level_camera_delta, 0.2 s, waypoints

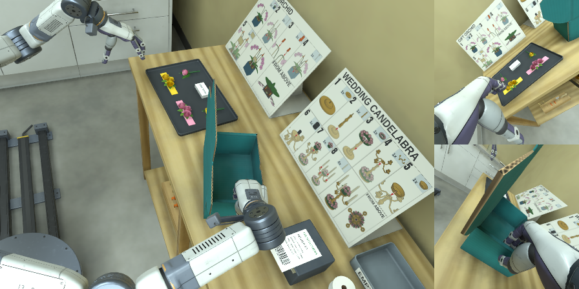R 149 821 475, -1 97 23, -5 -23 97, 8, tips 15 31 124, 21 54 126, 4 54 126, -13 56 121, -27 58 110. L -214 740 932, 0 100 0, -94 0 -35, 96, tips 15 12 123, 21 -106 124, 4 -106 125, -13 -107 122, -28 -104 102. Base. Camera 1718, 9 77 63, 99 -11 0

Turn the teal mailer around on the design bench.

R486500499500513500492t500507499i500499499m501496499r500500500l500499500 L500500499 B500500500
